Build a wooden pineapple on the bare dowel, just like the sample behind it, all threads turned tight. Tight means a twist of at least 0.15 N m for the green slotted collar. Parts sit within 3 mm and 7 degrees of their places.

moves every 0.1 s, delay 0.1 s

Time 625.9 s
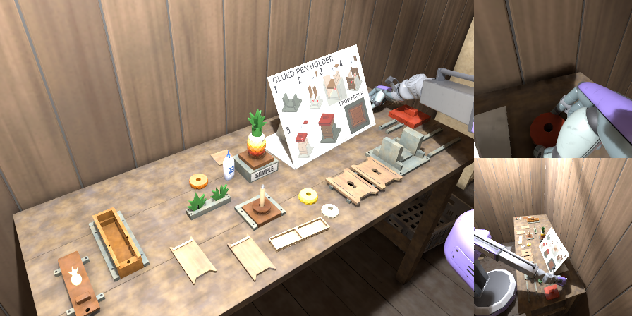C538 R627684569439579507511500599027t515513622i516577623m507532576r492529568l483530559e656640513

R509467494500501500500
R516465489500501501500m500500497r500500497
R527464481500502503500
R534464475500503503500
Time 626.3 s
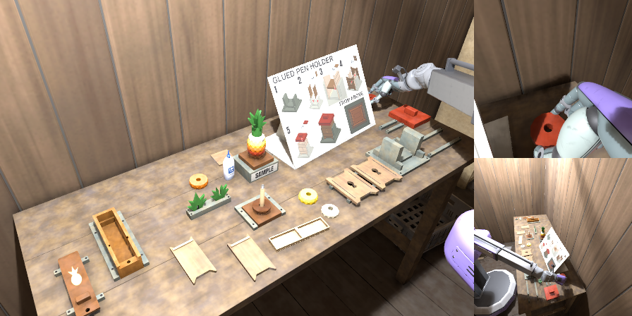C538 R631672566438578508512500599027t515513622i516577623m507532572r492528565l483531557e659630511

R533463467500504503500
R522463463501505503500m500501499r499501498l501500500
R501467457500506503500
R479472455500508501500
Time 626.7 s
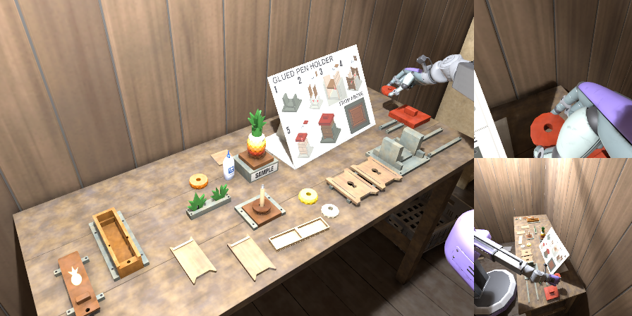C538 R641660555436576512518500598027t515513622i516577623m507532571r492528565l483531557e668619497

R462480456499508500500
R454485460499508499500
R450488463499507499500
R449490465500507499500
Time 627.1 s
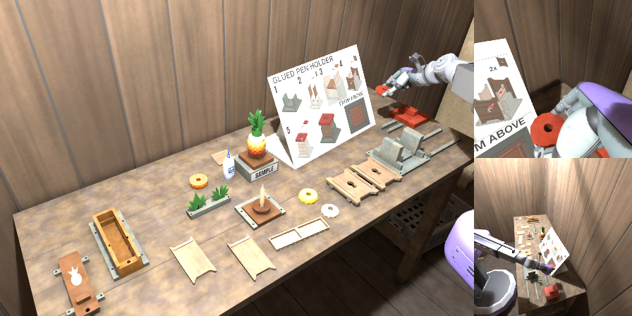C538 R629651539437576518529501596027t515513622i516577623m507533570r492529564l483531556e654611477

R449491466500507499500
R448491467499507499500
R449491467499507499500
R449492467499507498500
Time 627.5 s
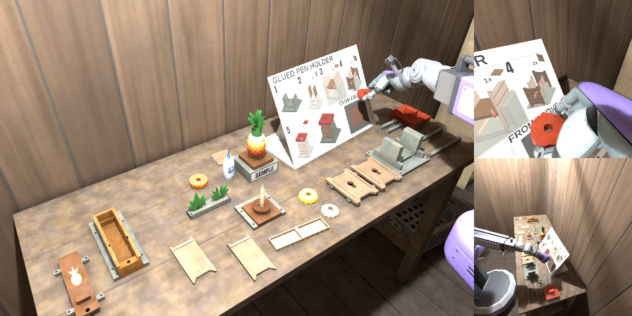C538 R606647524441577525539500592027t515513622i516577623m507533570r492529564l483531556e634607462

R448492466499507498500
R449492467499507499500
R450492467499507499500
R450492465499507499500
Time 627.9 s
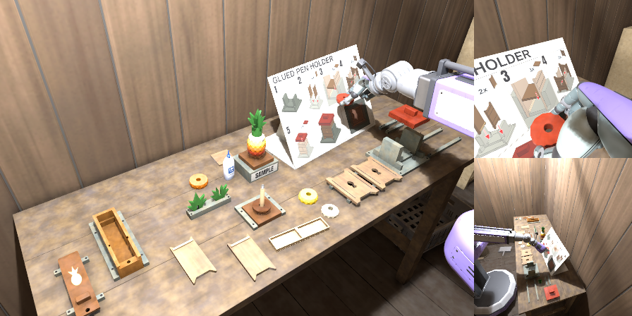C538 R588644513446579529547500588027t515513622i516577623m507533570r492529564l483531556e614604449

R451494464500507500500
R452495462500506500500
R454497460500505500500
R456498458499504500500
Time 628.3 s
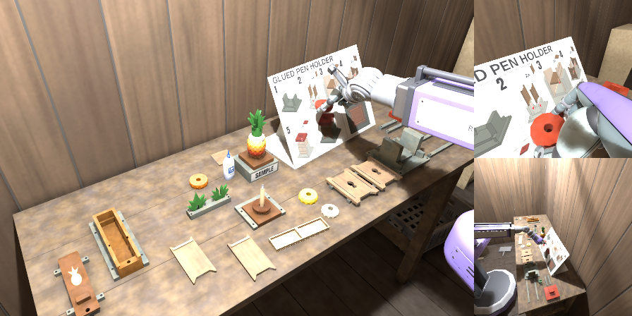C538 R565642497450580535556499583027t515513622i516577623m507533570r492529564l483531556e594601437

R459501456500504501500
R461502455500503501500
R463504453500502501500
R465506451500502501500
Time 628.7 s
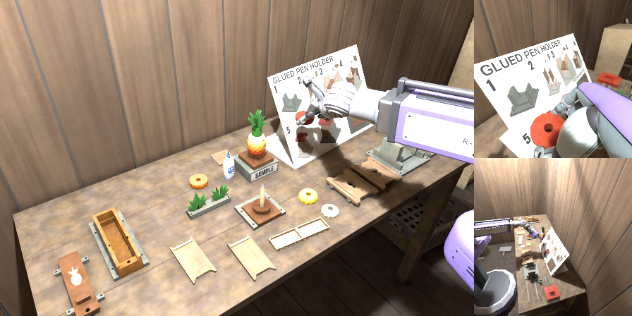C538 R548642480452579538561499579027t515513622i516577623m507533570r492529564l483531556e578602422

R468508449500501502500
R471509448500501502500
R473510447500500502500
R476511447500500501500
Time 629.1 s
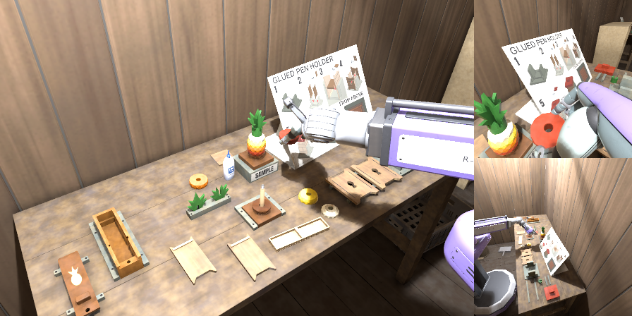C538 R535645459451577540563499578027t515513622i516577623m507533570r492529564l483531556e567605406

R479511447499500501500
R483511449499501500500
R488512449
R492513450498501499500
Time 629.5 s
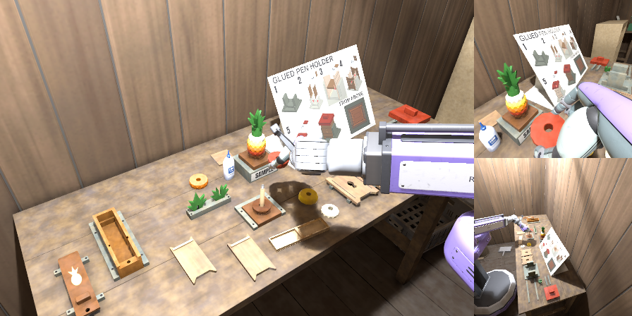C538 R526650438451577542564499577027t515513622i516577623m507533570r492529564l483531556e560608389

R497511459497501498500
R501508470
R502505484
hold
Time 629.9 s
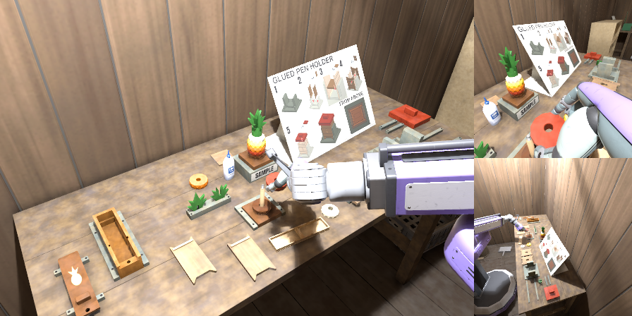C538 R525653423453578541565499576027t515513622i516577623m507533570r492529564l483531556e557611376

hold
hold
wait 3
R502500501
hold
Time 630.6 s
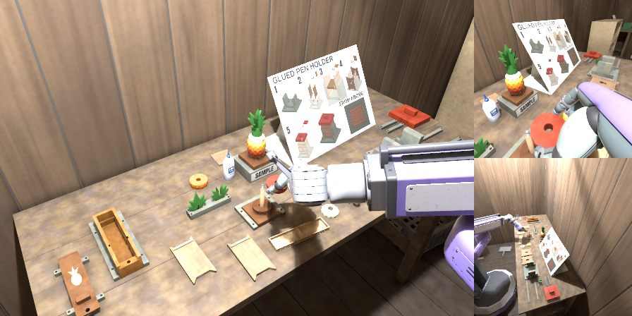C538 R525654423453579540565500576027t515513622i516577623m507533570r492529564l483531556e557611375

hold
hold
R492501508499500500500
R484503514
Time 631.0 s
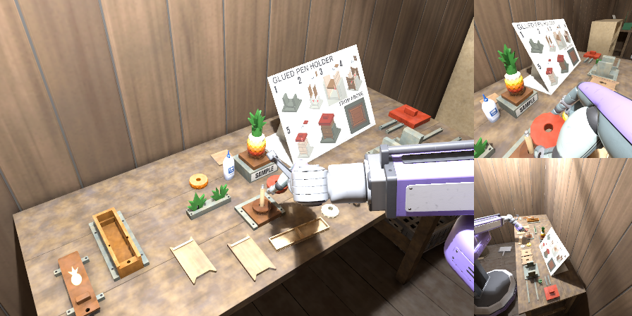C538 R525654423453579540565500576027t515513622i516577623m507533570r492529564l483531556e557611375

R480505518499500501500
R483506516499499501500
R489509511
R495512505
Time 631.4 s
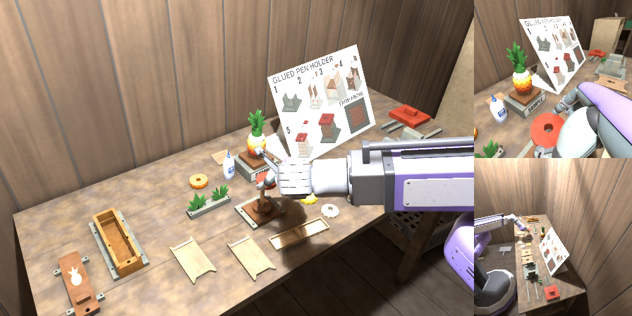C538 R518656429453579539565501576027t515513622i516577623m507533570r492529564l483531556e550613380

R499513501
R500514500
R501518500
R501522500
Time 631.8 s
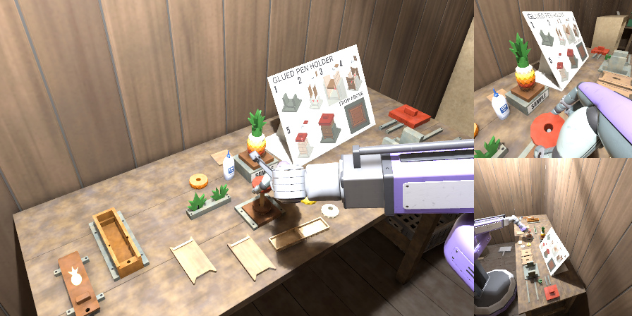C538 R516662430452579539564501577027t515513622i516577623m507533570r492529564l483531556e549617382

R501526501
R501529501
R501526500
R501519500
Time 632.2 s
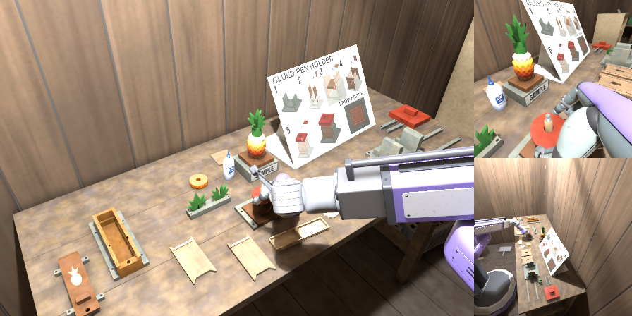C538 R516672430452579539564501577027t515513622i516577623m507533570r492529564l483531556e548626382

R501509500
hold
R501499500
hold
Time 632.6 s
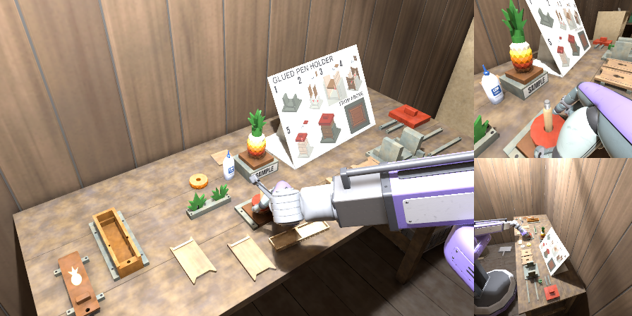C538 R516677430452579539564501577027t515513622i516577623m507533570r492529564l483531556e548630382

hold
Rt501511498i501488499r500500499
Rt499500500i499500500r500501500l499500500
Rt500499500i500501500r499500500l499500500
Rt500499500r499500500l501500500
Rt500499500i501500500r500499500l501500500
Rt500499500i500501500
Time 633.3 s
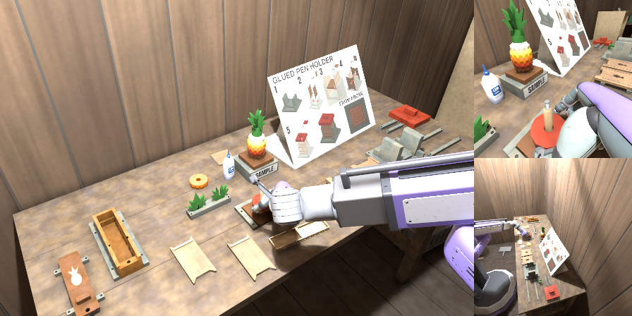C538 R516677430452579539564501577030t515511623i516579623m507533570r492529565l483531556e548630382

Rt500495500i500505500m500500501l500500501
Rt501492499i500510499m500501508r500501505l500500506
Rt501491499i500511498m500502509r500501506l500499507
Ri500509499m500502509l500501507
Rt500498500m499502508r499502506l500501504
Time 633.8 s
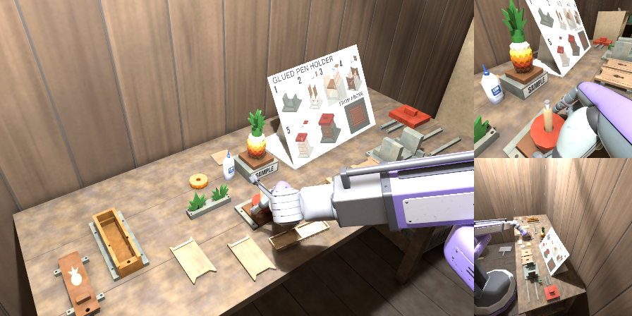C538 R516677430452579539564501577040t515505622i516586623m507533574r492529567l483531559e548630382

Rm499502507r499502505l500501503
Rm500501506r499502505l500501502
Rr500501504l500501506
R503494498
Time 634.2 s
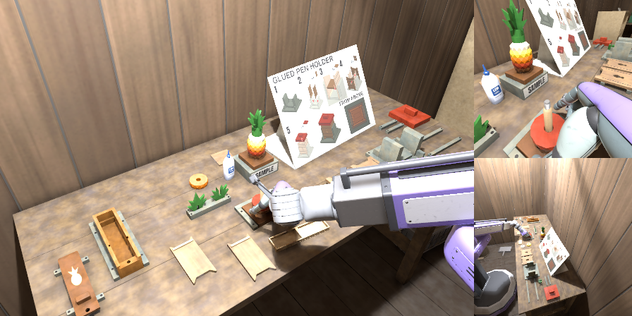C538 R516677430452579539564501577048t515502622i516593621m506536585r491531575l482531565e548630382

R508485495m500501501
R509474492
R506467491499501500500
R495464494499502499500
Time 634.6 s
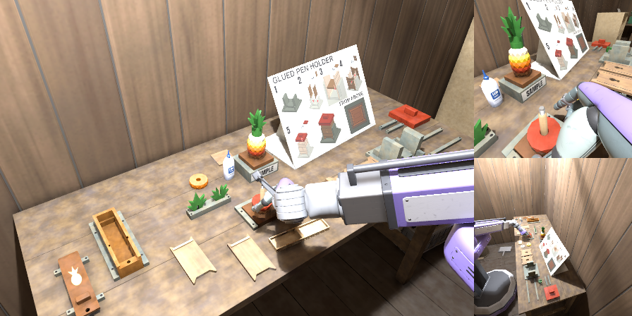C538 R518673429452579539564501577048t515502622i516593622m507536587r491532578l482532570e550626380

R479464499499502498500
R465466503499503498500
R457467506499503498500
R456475511498504498500
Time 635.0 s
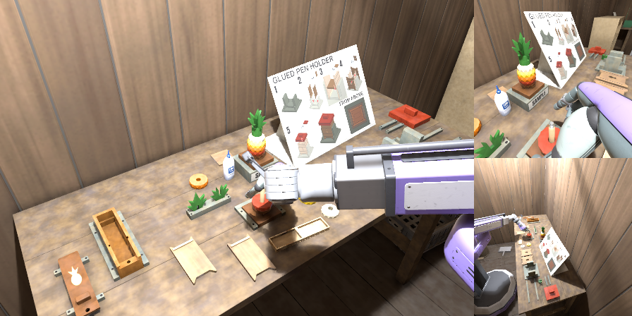C538 R514660427455580538566501575048t515502622i516593622m507537587r491532578l482532570e542614380

R455486518498504498500
R457499525498504498500
R463511529498504498500
R470520530498504498500
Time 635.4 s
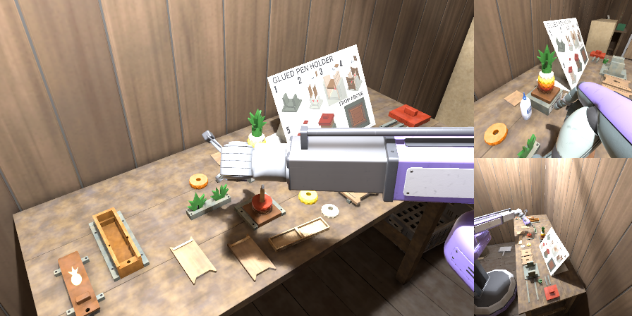C538 R494652434460583539571501571048t515502622i516593622m507537587r491532578l482532570e521608387

R474526531499503498500
R478529530499503498500
R481531530499503498500
R484526525498502499500
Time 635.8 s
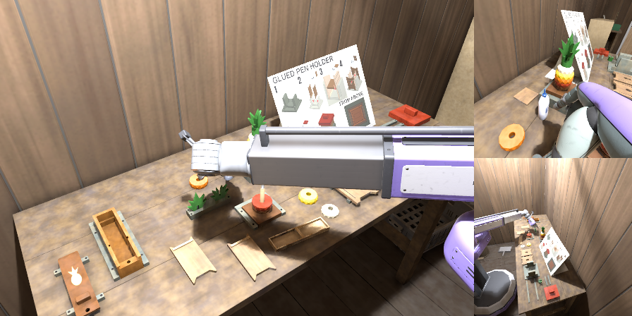C538 R483662446465586538574500567048t515502622i516593622m507537587r491532578l482532570e506616399

R489520519
R495511511499501500500
R498504504
hold
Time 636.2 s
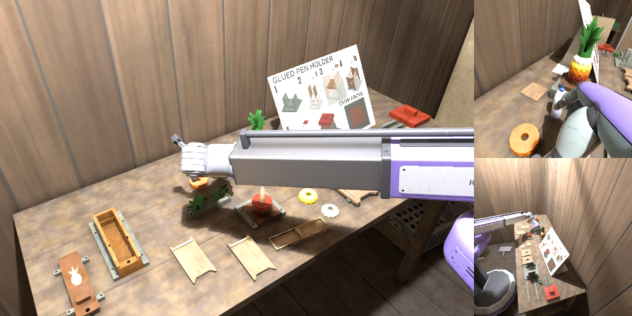C538 R478671454468587538576500565048t515502622i516593622m507537587r491532578l482532570e499624407

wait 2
R501499500
R500500501
R496507506
R491514512
